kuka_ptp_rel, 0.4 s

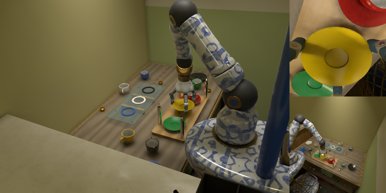R joints 10 39 -36 123 45 32 101, 346 -250 87, 0 0 -100, -100 3 0, 100, tips 0 -62 147, 49 28 146, -49 28 147. Torso joints 576. Base. Camera -23 793 839, 42 -74 -53, -89 -45 -7

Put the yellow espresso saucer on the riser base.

PTP_REL {A1 4.54, A2 2.62, A3 4.74, A4 -0.37, A5 4.28, A6 -2.59, A7 -4.47}
GRIP(85.6)
